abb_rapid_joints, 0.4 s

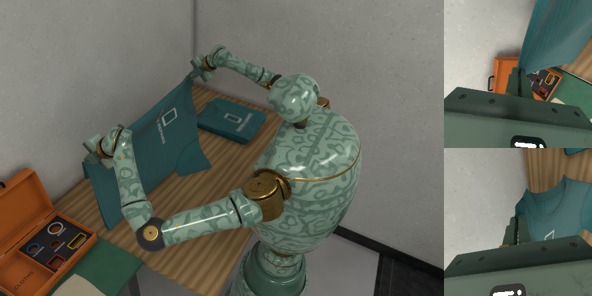R joints 74 46 -46 91 78 -94 -31, 655 -317 365, 71 2 -70, -70 -2 -71, 4. L joints 74 48 -47 95 78 -97 -24, 640 321 369, 71 1 -70, -70 -3 -71, 4. Torso joints 371. Base. Camera -118 885 1203, 33 -68 -66, -87 -48 6
T_ROB_R: MoveAbsJ [74.4,45.6,-46.4,90.7,78.5,-93.9,-31.3], vmax, fine, tool0;
T_ROB_R: g_MoveTo 4.2;
T_ROB_L: MoveAbsJ [74.2,47.8,-46.9,95.4,78.4,-96.7,-24.5], vmax, fine, tool0;
T_ROB_L: g_MoveTo 3.6;
Set_torso [371.2];
Set_base [0.0,0.0,0.0];

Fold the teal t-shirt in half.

T_ROB_R: MoveAbsJ [73.4,44.6,-47.3,88.2,77.2,-92.0,-32.8], vmax, fine, tool0;
T_ROB_R: g_MoveTo 1.0;
T_ROB_L: MoveAbsJ [73.0,46.7,-47.5,93.0,77.1,-95.0,-26.1], vmax, fine, tool0;
T_ROB_L: g_MoveTo 1.2;
Set_torso [412.7];
